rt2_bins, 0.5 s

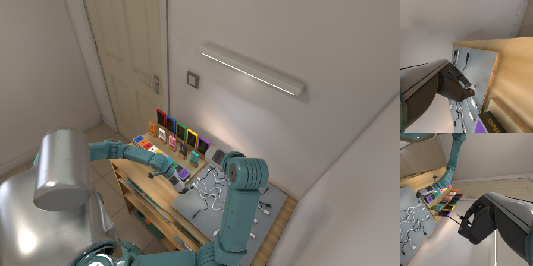R 507 -223 1312, 60 12 -79, -20 98 0, 0, tips 19 36 106, 19 53 108, 7 46 62. L 520 -33 858, 53 -5 -85, 8 100 -1, 0, tips 15 -36 124, 17 -56 125, 6 -45 63. Base. Camera 161 -456 1843, 49 50 -71, 77 -63 9

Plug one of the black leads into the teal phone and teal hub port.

0 131 126 185 133 100 129 254 128 128 128 128 128 128 128 128 128 122 133 130 128 128 128 254 128 128 128 128 128 128 128 128 128 128 128 128
